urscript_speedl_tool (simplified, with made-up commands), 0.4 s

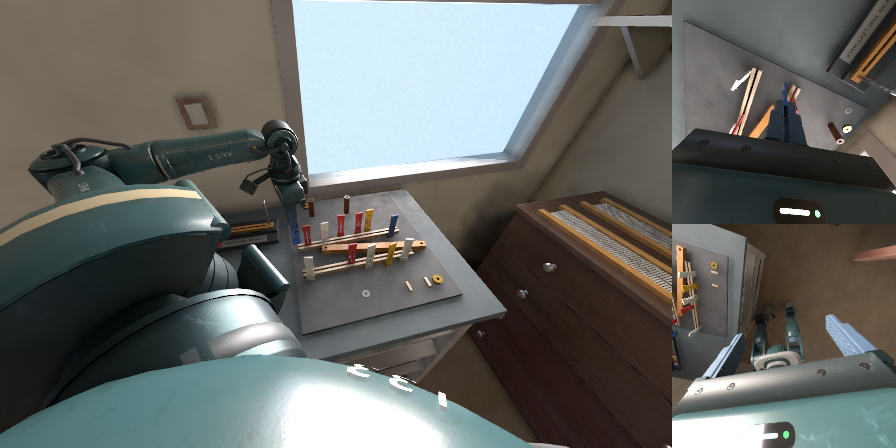R 363 76 56, 0 100 0, 68 0 -73, 110. L -112 380 438, 0 100 0, -43 0 90, 3. Base. Head 47 42. Camera 548, 0 67 74, 100 0 0

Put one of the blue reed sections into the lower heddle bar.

right: speedl(in_tool([0.000, 0.000, 0.000, 0.00, 0.00, 0.00]), a=5)
right: rq_move(0)
left: speedl(in_tool([0.189, 0.129, -0.047, 0.01, 0.01, 0.14]), a=5)
left: rq_move(255)
set_base([0.000, 0.000, 0.000])
set_head([0.00, 0.00])
